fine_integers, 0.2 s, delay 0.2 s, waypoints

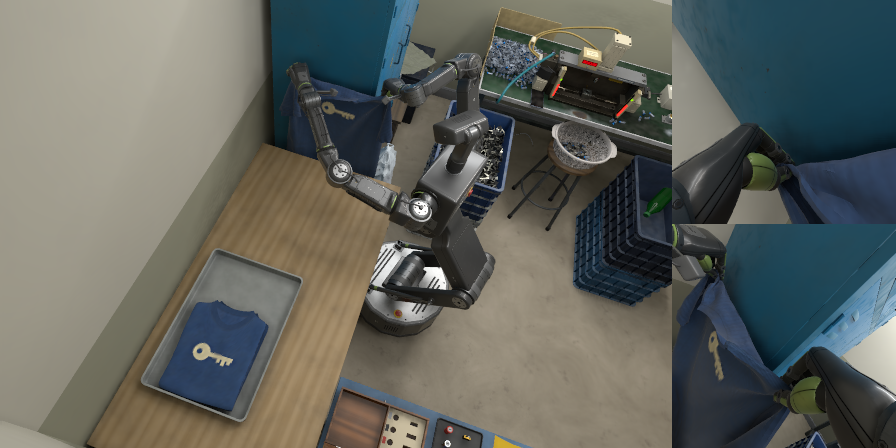R 404 -101 1243, 26 -17 -95, 80 -51 31, 0, tips 15 41 125, 22 53 126, 3 47 125, -12 47 121, -28 49 109. L 748 14 1245, 60 -44 -67, -54 40 -75, 0, tips 12 -43 124, 22 -49 125, 3 -52 126, -12 -47 122, -28 -48 109. Base. Camera -153 1213 2490, 25 -48 -84, -81 -58 9
40398,-10069,124336,25042,13722,2109,0,1520,4105,12532,2172,5264,12635,315,4720,12538,-1219,4715,12114,-2774,4855,10928,74769,1445,124539,-11598,22948,-10260,0,1211,-4262,12443,2195,-4891,12525,294,-5199,12571,-1235,-4653,12187,-2777,-4842,10889,0,0,0

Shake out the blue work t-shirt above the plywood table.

40398,-10069,121336,25047,13720,2102,0,1996,7693,10612,1822,2926,11593,470,3838,12051,-1220,4719,12118,-2770,4857,10930,74769,1445,121539,-11529,22892,-10319,0,1953,-7708,10664,1839,-2924,11588,470,-4081,11995,-1237,-4656,12190,-2772,-4843,10891,-18,83,5
